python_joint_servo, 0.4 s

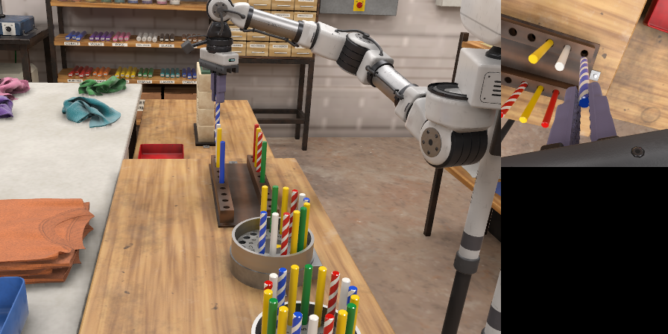R joints 59 108 -81 71 -76 104 -33, 792 -215 203, 0 0 -100, 75 -66 0, 11. Torso joints 575. Base. Camera 463 1104 555, 16 -91 -37, -98 -19 4
arm.servo_j([1.021, 1.882, -1.413, 1.233, -1.327, 1.816, -0.582])
arm.gripper.move(0.011)
torso.move(0.575)
base.move(0.000, 0.000, 0.000)

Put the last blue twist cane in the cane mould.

arm.servo_j([0.953, 2.018, -1.352, 1.093, -1.255, 1.955, -0.597])
arm.gripper.move(0.000)
